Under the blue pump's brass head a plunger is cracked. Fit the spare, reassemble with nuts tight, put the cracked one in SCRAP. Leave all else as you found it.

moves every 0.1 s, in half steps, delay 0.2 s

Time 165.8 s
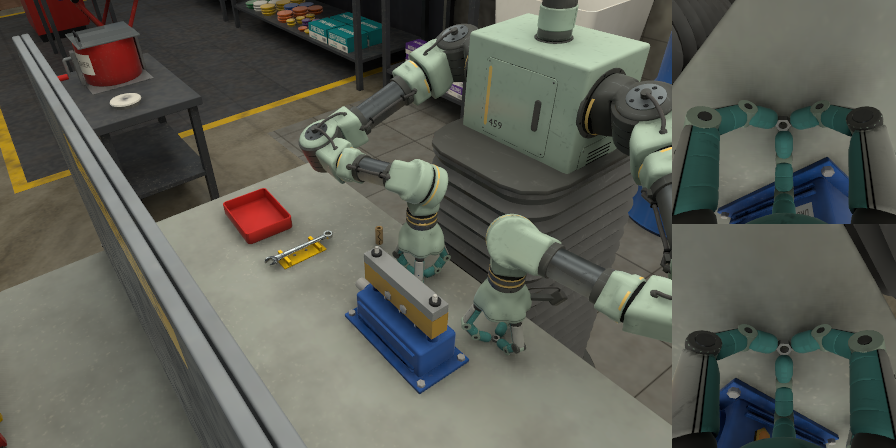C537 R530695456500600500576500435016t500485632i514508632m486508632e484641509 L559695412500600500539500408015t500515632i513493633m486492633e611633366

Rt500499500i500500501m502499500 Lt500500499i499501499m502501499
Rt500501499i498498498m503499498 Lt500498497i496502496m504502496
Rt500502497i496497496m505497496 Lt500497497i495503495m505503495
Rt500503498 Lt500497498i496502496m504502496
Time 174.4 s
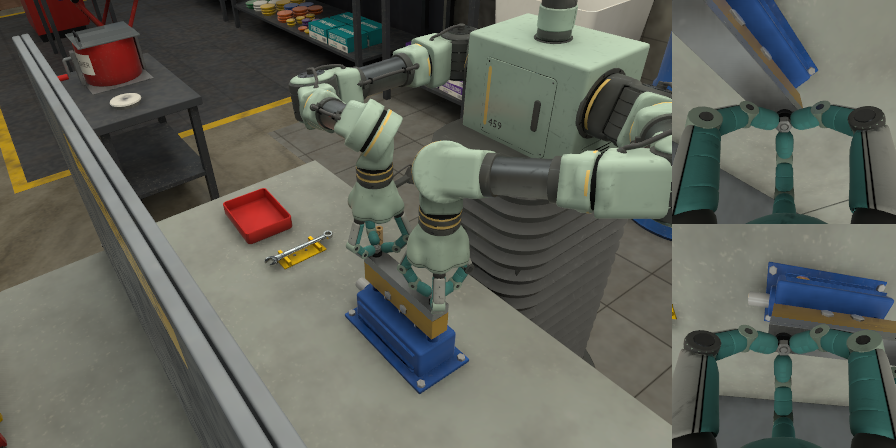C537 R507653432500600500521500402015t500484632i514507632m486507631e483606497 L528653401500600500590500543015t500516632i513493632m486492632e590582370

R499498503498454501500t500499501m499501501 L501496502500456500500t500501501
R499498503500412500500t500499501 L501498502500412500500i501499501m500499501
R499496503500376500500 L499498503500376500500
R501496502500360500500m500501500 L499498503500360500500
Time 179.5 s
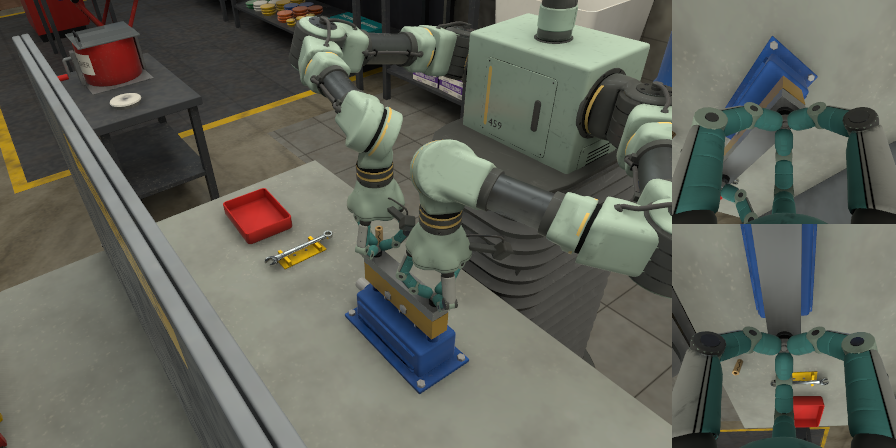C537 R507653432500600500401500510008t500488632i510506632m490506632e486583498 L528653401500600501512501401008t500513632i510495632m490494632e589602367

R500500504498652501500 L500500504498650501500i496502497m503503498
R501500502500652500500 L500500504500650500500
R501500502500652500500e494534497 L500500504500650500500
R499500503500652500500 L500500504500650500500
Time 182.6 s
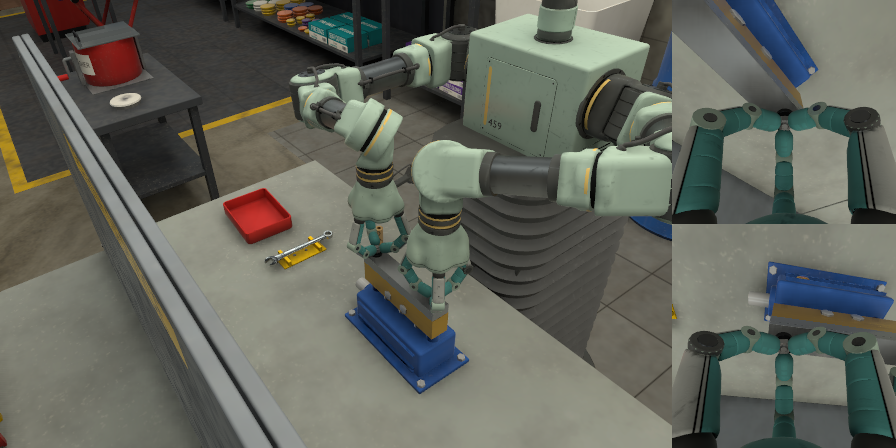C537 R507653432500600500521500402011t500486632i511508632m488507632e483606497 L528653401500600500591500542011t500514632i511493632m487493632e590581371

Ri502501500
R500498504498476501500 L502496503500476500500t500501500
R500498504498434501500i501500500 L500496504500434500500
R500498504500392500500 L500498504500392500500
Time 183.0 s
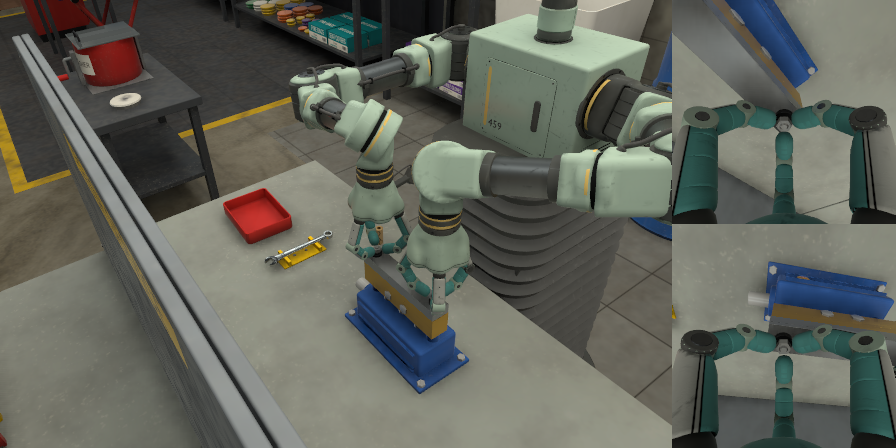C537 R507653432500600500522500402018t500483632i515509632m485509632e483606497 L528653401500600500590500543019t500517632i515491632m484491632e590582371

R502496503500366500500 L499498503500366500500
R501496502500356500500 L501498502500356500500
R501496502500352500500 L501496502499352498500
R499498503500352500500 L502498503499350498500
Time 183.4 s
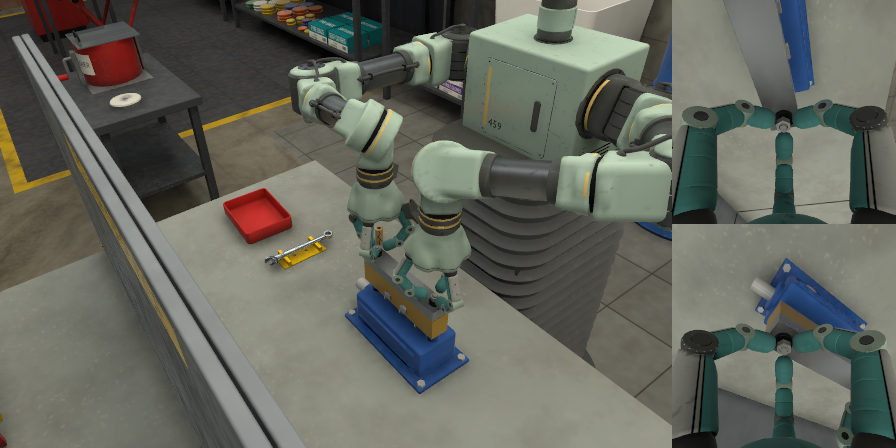C537 R507653432500600500569500428019t500483632i515509632m485509632e483603498 L528653401500600500556500583019t500518632i515491632m484491632e590583370

R500498504500350500500 L501496502499350498500
R500498504500350500500 L500498504500350500500
R500496504500350500500 L502498503500350500500
R502496503500350500500e503480501 L501498502500350500500
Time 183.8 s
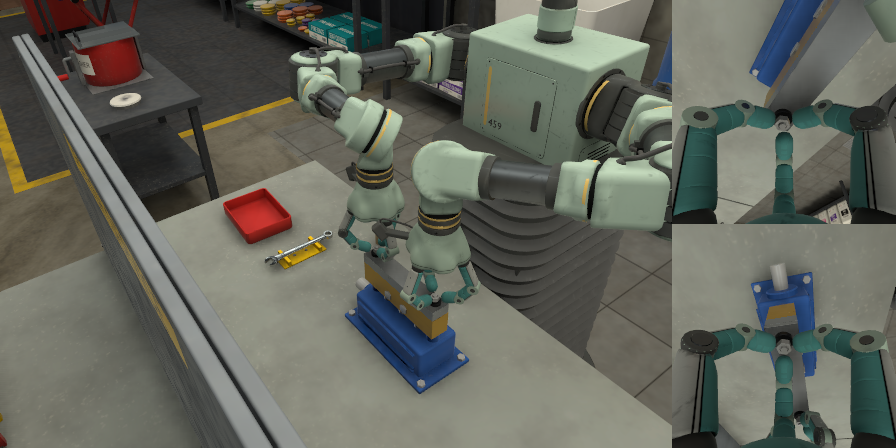C537 R507654432500600500600500499019t500483632i515509632m485509632e483597498 L528653401501600500479500598019t500518632i515491632m484491632e590586370

R502496503500350500500 L502496503500350500500
R502498503500350500500 L499496503500350500500
R501498502500350500500 L500498504499350498500
R499498503500350500500 L499498503499350498500
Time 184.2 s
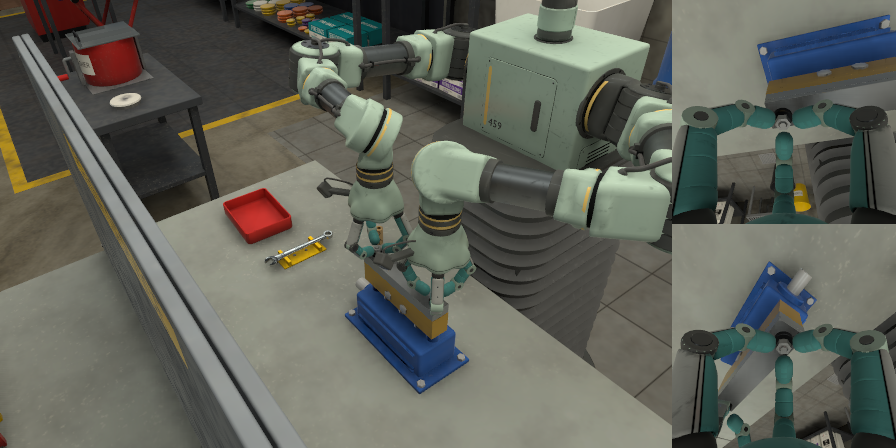C537 R507653432500600500570500571019t500483632i515509632m485509632e483593499 L528653401500600500415500553019t500518632i515491632m484491632e590589369

R499498503500350500500 L501498502499350498500
R500498504500350500500 L501496502500350500500
R502496503499350498500 L502496503500350500500
R502498503499350498500 L502498503500350500500
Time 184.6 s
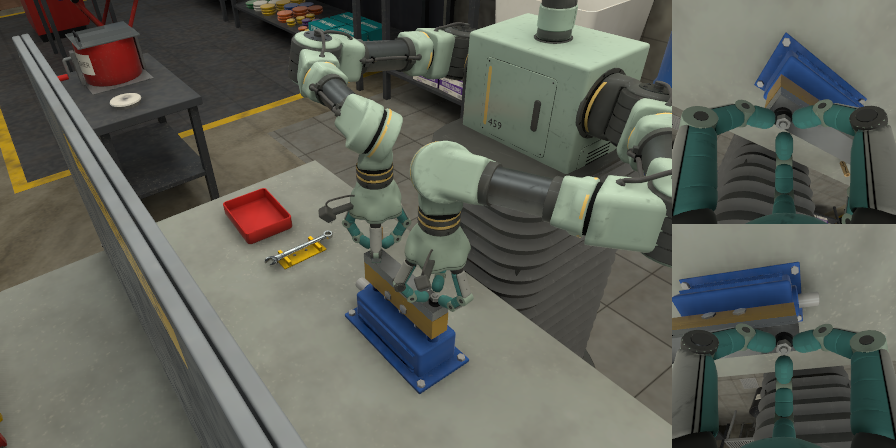C537 R507654432500600500497500600019t500483632i515509632m485509632e484589498 L528653401500600500403500475020t500518632i515491632m484491632e590593368

R501496502499350498500 L502498503499350498500
R499498503500350500500 L501498502499350498500
R499498503498350501500 L499496503499350498500
R500498504500350500500 L500498504500350500500
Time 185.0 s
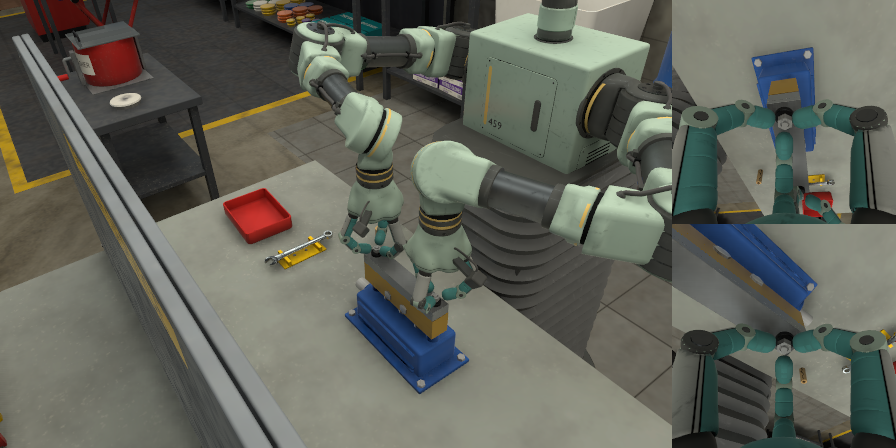C537 R507653432500600500426500567019t500483632i515509632m485509632e485585499 L528653401500600500451500413020t500518632i515491632m484491632e590597367

R502496503500350500500 L500498504500350500500
R502498503500350500500 L502498503500350500500
R501496502500350500500 L501498502500350500500
R502496503500374500500 L501496502500374500500
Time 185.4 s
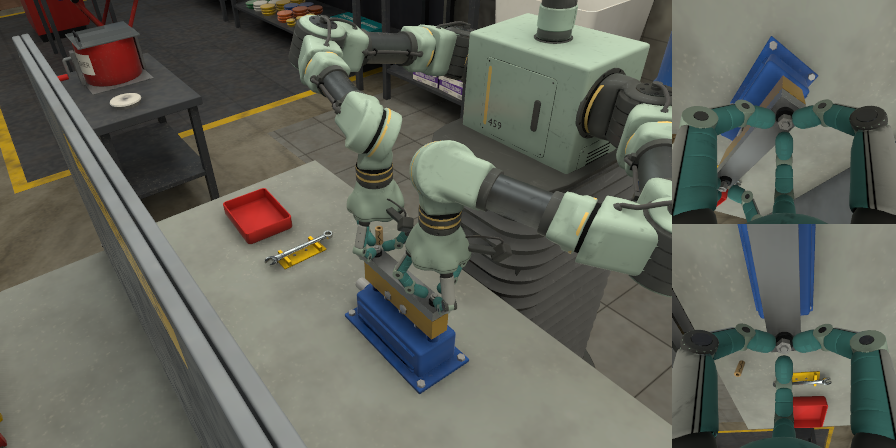C537 R507653432500600500400500493019t500483632i515509632m485509632e486582499 L528653401500600500529500404020t500518632i515491632m484491632e589602367

R502498503500418500500 L501496502500416500500
R502498503500458500500
hold
L500498504
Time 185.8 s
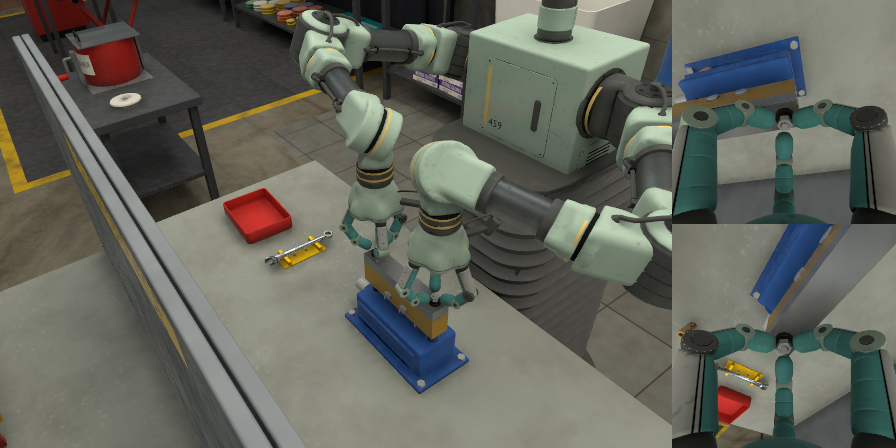C537 R507653432500600500423500436019t500483632i515509632m485509632e487580498 L528653400500600500580500440020t500518632i515491632m484491632e589606367

hold
R499498503
hold
Rt500504500i496497500m504498500 Lt500495500i496503500m504502500
hold
Rt500504500 Lm504502500
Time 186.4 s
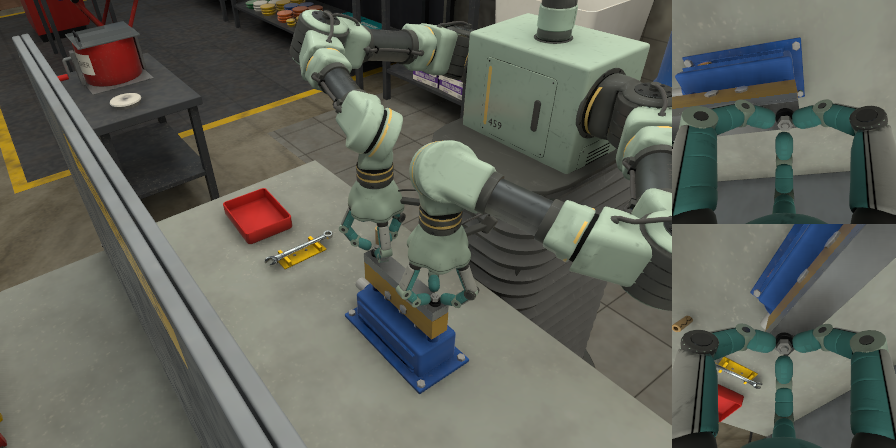C537 R507653432500600500426500433019t500483632i515509632m485509632e487580498 L528653401500600500582501443020t500518632i515491632m484491632e589607367

Rt500504500i496497500m504498500 Lt500496500i496502500m504502500
Ri496498500m504498500 Lt500501500i496502500m504502500
Rt500499500i499500500m501499500 Li496502500m499500500
Rt500500499i498499498m502499498 Lt500500499i499500500m501501499
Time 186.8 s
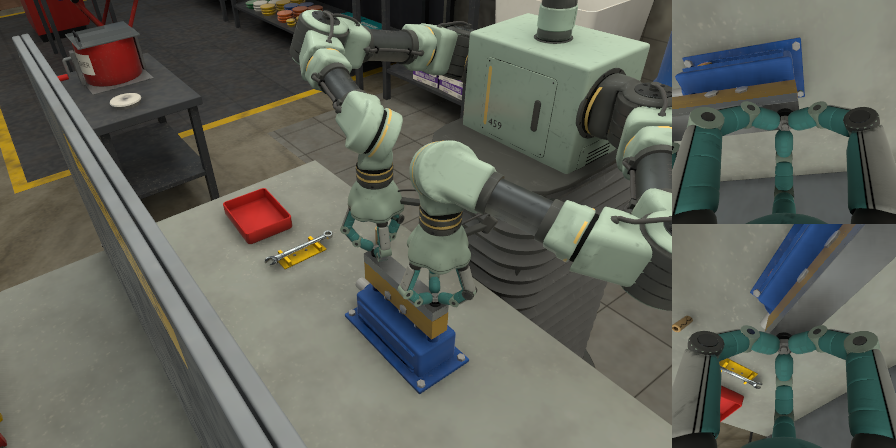C537 R507653432500600500426500433010t500487632i512507633m489507632e487580498 L528653401500600500582501443010t500513632i511494632m488493633e589607367

Rt500503498i495497496m504497496 Lt500497499i497502497m504502497
Ri494497495 Lt500496499
Ri495497497m503498498
R502498503500524500500e496514500 L501498502500524500500
R502498503500566500500 L501498502500566500500
R502498503500608500500 L501498502500608500500
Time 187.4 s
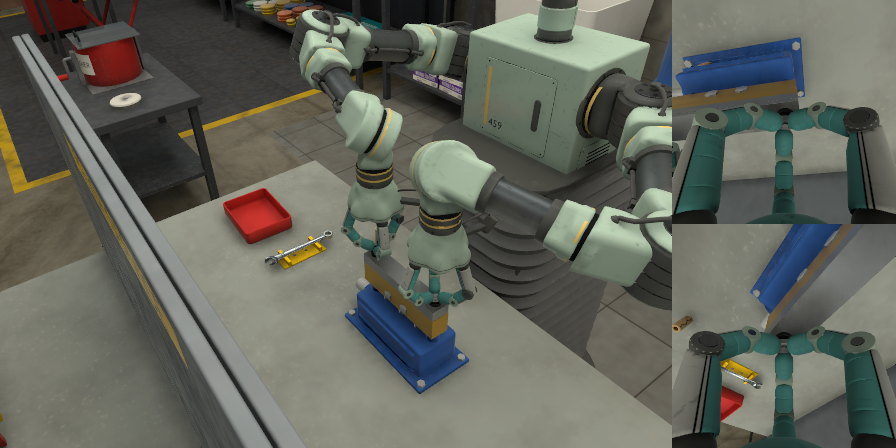C537 R507653432500600500426500433008t500488632i510506632m490506632e487580498 L528653401500600500582501443008t500513632i509495632m489494632e589607367

R502500503498634501500t500502499i496497497 L499498503498634501500t500497498i497502498m504503497
R502500503498646501500 L499498503498644501500m504502498
R502500503498648501500 L499498503498648501500
R500500504499650498500 L500498504500650500500
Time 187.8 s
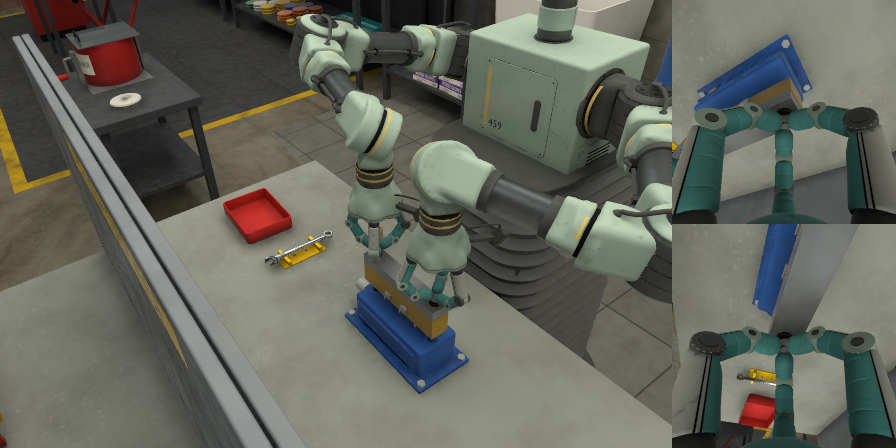C537 R507653432500600500404500471008t500488632i510506632m490506632e486582498 L528653401500600501549501413008t500513632i509495632m489494632e589604367

R500500504499650498500 L500498504500650500500i496501498
R502500503500650500500 L500498504500650500500
R502498503500650500500 L500500504500650500500
R502498503500650500500 L500500504500650500500m503502498
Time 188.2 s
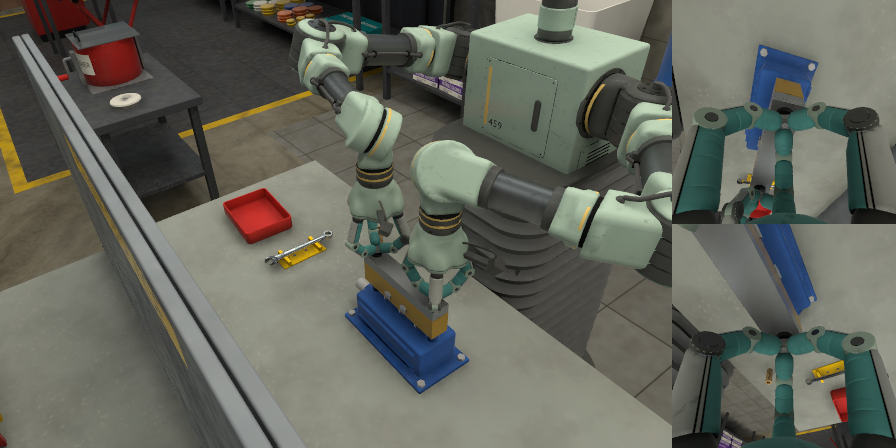C537 R507653432500600500413500549008t500488632i510506632m490506632e485584499 L528653400500600500472500404008t500513632i510495632m490494632e590599367

R501500502500650500500e495528496 L500500504500650500500t500496498i494502497m504503498
R501500502500650500500 L500500504500650500500
R499500503500650500500 L500500504500650500500
R499500503500650500500 L500500504500650500500
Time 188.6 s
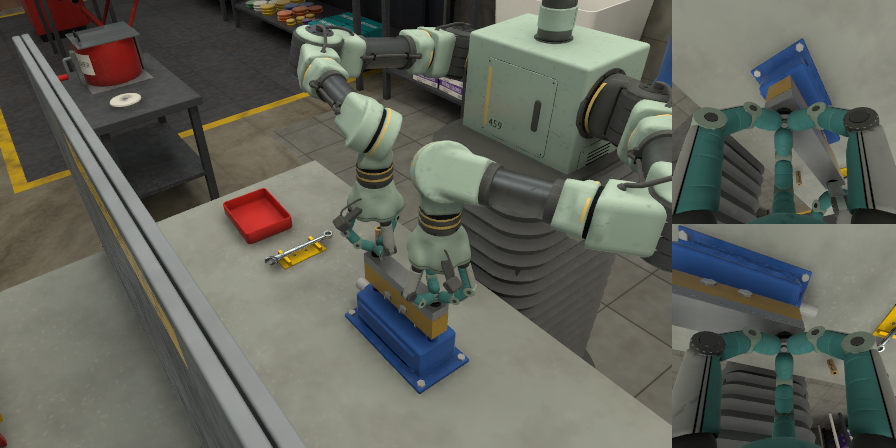C537 R507653432500600500474500597008t500488632i510506632m490506632e484587499 L528653400500600500411500454008t500512632i510495632m490494632e590594368

R500498504500650500500 L500500504500652500500
R499500503500652500500 L501500506501652502500
R500500504500652500500e495536496 L501500506501650502500
R499500503500650500500 L501500506500650500500
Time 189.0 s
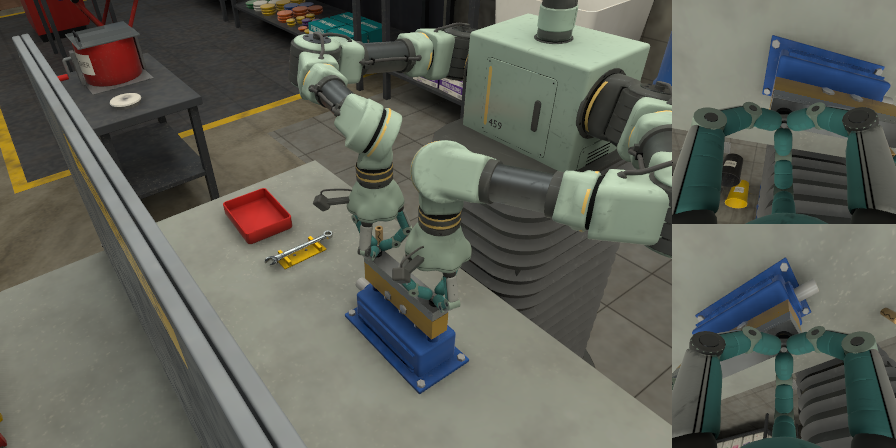C537 R507653432500600500552500586008t500488632i510506632m490506632e484590499 L528653400501600500405501532007t500512632i510494632m490494632e590590369

R499500503500650500500t500503498m504497497 L501500506500650500500
R499500503500650500500 L501500506500650500500
R500500504500650500500 L501500506500650500500
R500500504500650500500 L501500506500650500500
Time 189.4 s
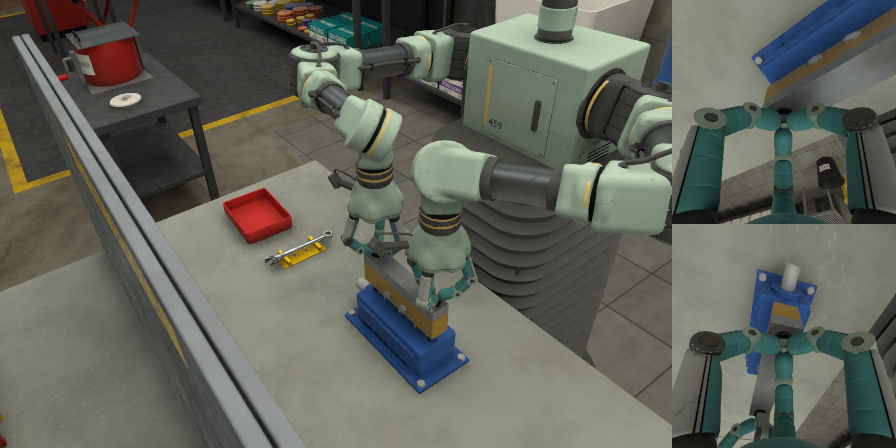C537 R507653432500600500598500522008t500488632i510506632m490506632e483595499 L528653400500600500457500590007t500512632i510494633m490493632e590586369

R500500504500650500500 L501500506500652500500
R500500504500650500500 L501500506500652500500
R502498503500650500500 L501500506500652500500
R502498503500626500500e501538495 L501500506500626500500
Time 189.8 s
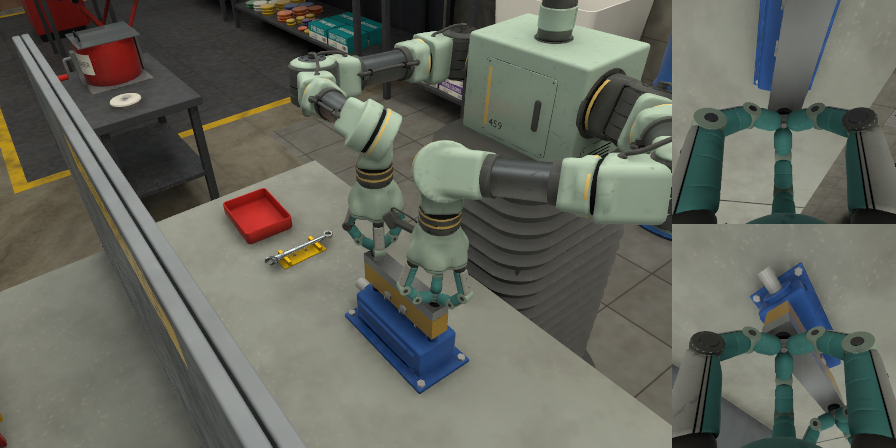C537 R507653432500600500583500445008t500488632i510506632m490506632e482600498 L528653400500600500535500594007t500512632i510494633m490493633e590583370

R502498503500584500500 L501500506500584500500
hold
hold
hold
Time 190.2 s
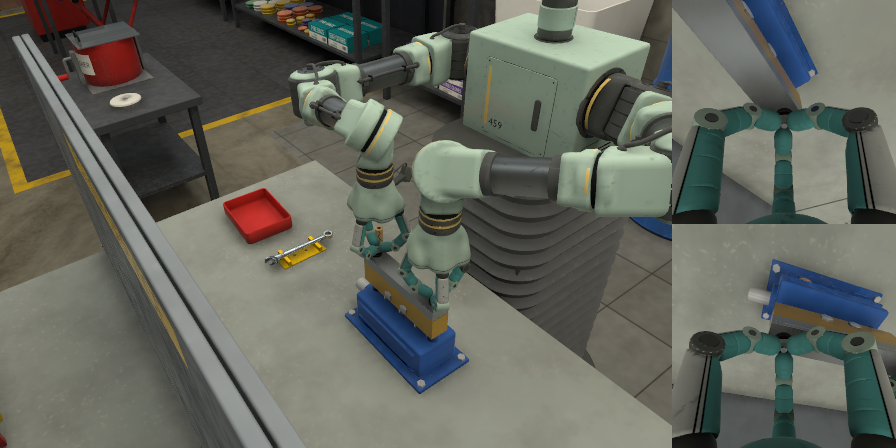C537 R507653432500600500528500404008t500488632i510506632m490506632e483605497 L528653400500600500588500548007t500512632i510494633m490493633e590581371

hold
hold
Rt500501499i498498498m502498498 Lt500498499i497501498m502502498
Rt500501500i499500500m501500500 Lt500501500i499500500m501500500
Rt500498500i501501500m499501500 Lt500502500i501499500m499499500
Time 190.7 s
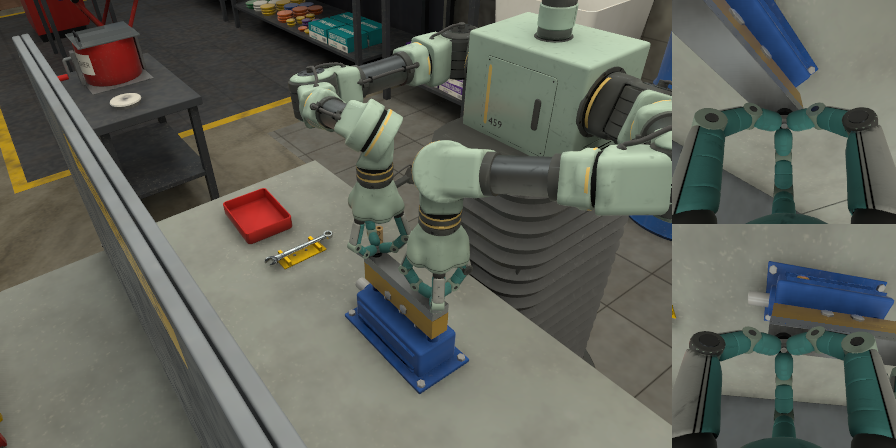C537 R507653432500600500521500402008t500488632i510506632m489506632e483606497 L528653400500600500591500542008t500512632i509494633m489493633e590581371

Rt500497500i503502500m497502500 Lt500503500i503498500m498499500
R499500503t500495500i504502500m496502500 Lt500504500i505498500m496498500
Ri504502500 Lt500504500i505498500m496498500
R499498503 Lm496498500
Ri502501500 Li502499500m498499500
R502496503500476500500t500499501 L501496502500476500500
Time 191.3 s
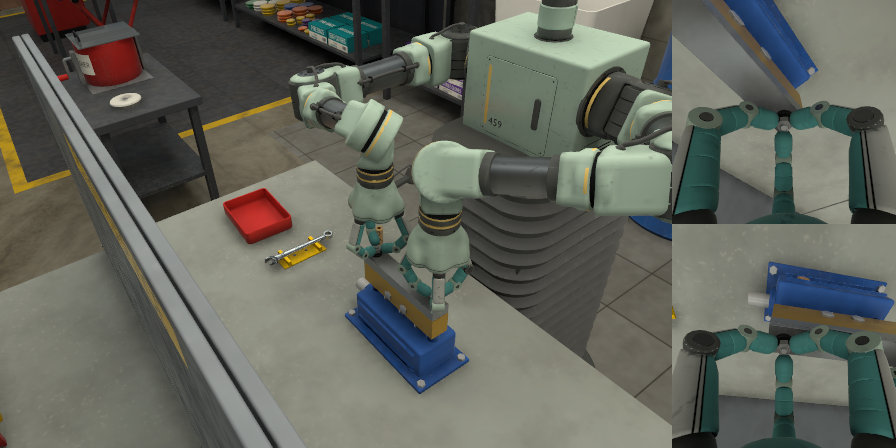C537 R507654432500600500521500402015t500484632i513508632m486508632e483606497 L528653401500600500591500542015t500516632i513492632m486492632e590581371

R501496502500434500500m499501501 L501496502500432500500
R499498503500392500500i501500501 L501498502500392500500
R499498503500366500500 L501498502500366500500t500501501
R500498504500356500500 L501498502499356498500
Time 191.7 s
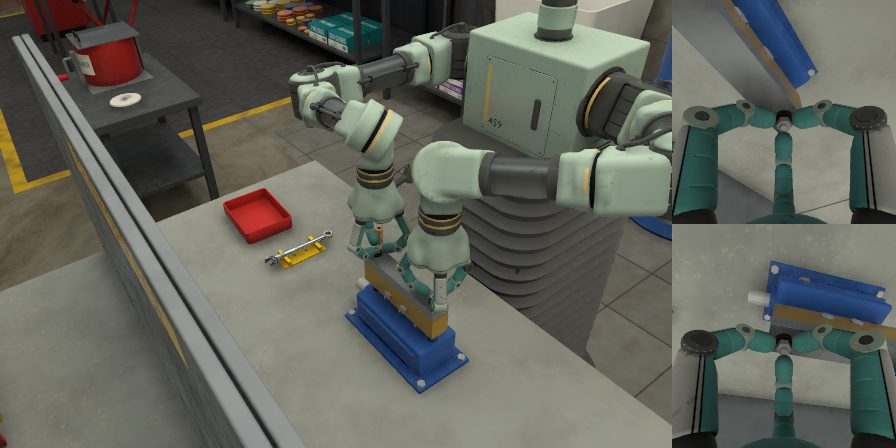C537 R507654432500600500532500405018t500482632i515509632m485508632e483605497 L528653401500600500586500551019t500517632i515491632m484491632e590581371

R502496503500352500500 L499498503499352498500
R502496503500352500500 L500496504499350498500
R501498502500350500500 L500496504498350501500
R499498503500350500500 L502496503498350501500
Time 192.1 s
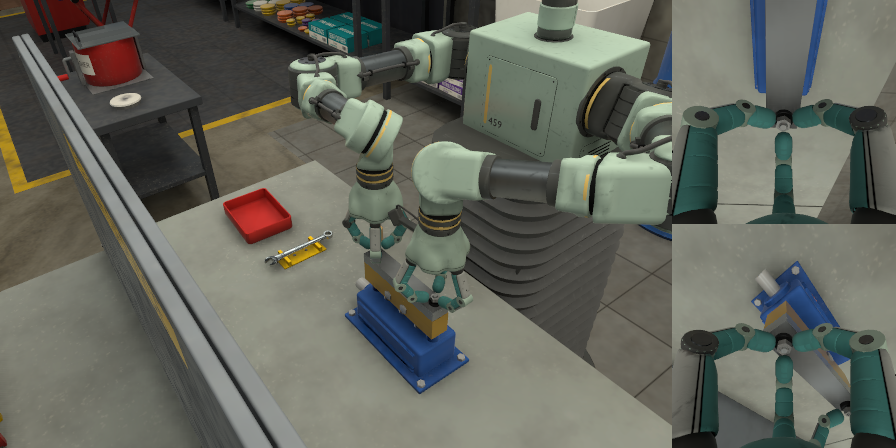C537 R507654432500600500587500451020t500482633i516509633m485509633e483599498 L528654401500600500529500596020t500518633i515491633m484491632e590584370

R499498503500350500500e504478500 L502498503500350500500
R502496503499350498500 L501498502500350500500
R502496503499350498500 L501498502500350500500
R500496504500350500500 L501496502500350500500
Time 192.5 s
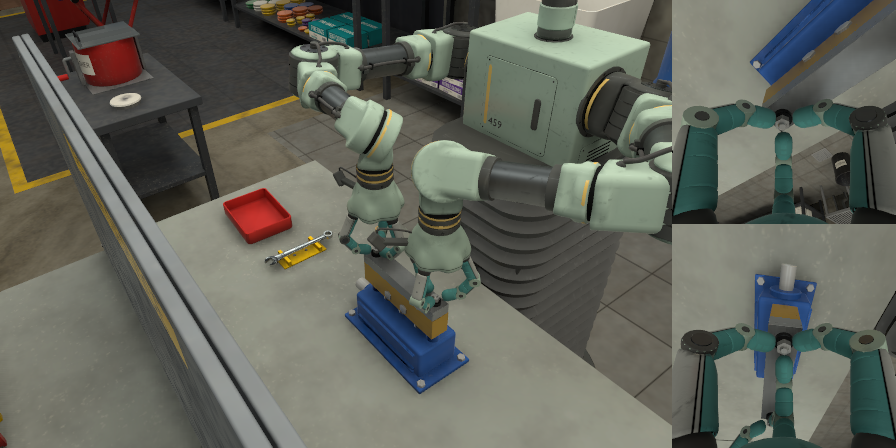C537 R507654432500600500596500529020t500482633i516509633m485509633e483594498 L528653401500600500451500587020t500518633i515491633m484491632e590587369

R499498503498350501500 L502496503500350500500
R502498503500350500500 L502498503500350500500
R502498503500350500500 L502498503499350498500
R501496502500350500500 L499498503499350498500
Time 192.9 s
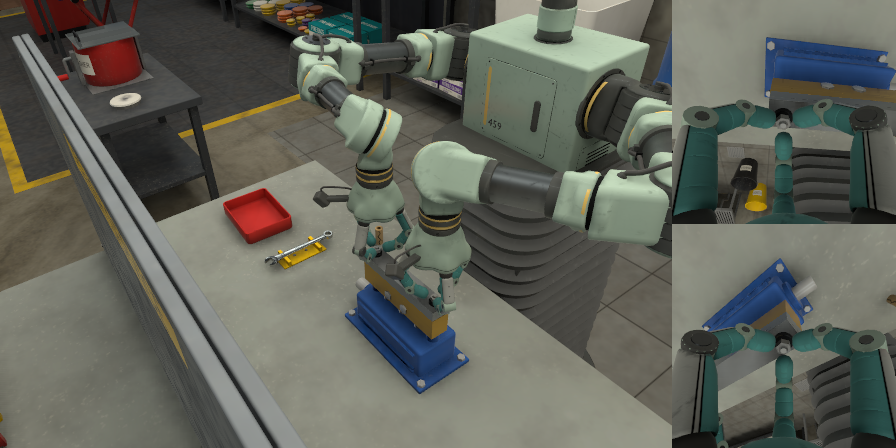C537 R507654432500600500546500589020t500482633i516509633m485509633e484590499 L528653401500600500403500525020t500518633i515491633m484491632e590591368

R499498503500350500500 L499496503500350500500
R499498503500350500500 L499498503500350500500
R500498504500350500500 L502496503500350500500
R502496503500350500500 L502498503500350500500
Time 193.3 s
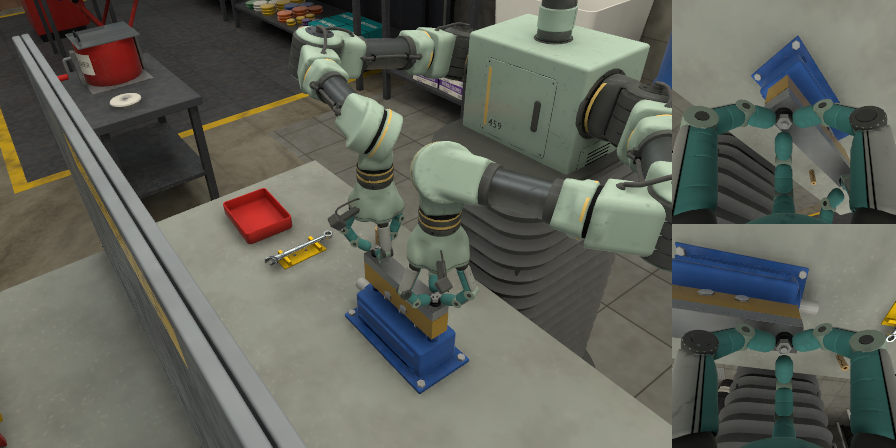C537 R507654432500600500467500595020t500482633i516509633m485509633e485586499 L528654401500600500415500448020t500518633i515491633m484491632e590595368

R502496503500350500500 L502496503500350500500
R501496502499350498500 L502498503500350500500
R502498503500350500500 L501498502500350500500
R499498503500350500500 L499498503500350500500
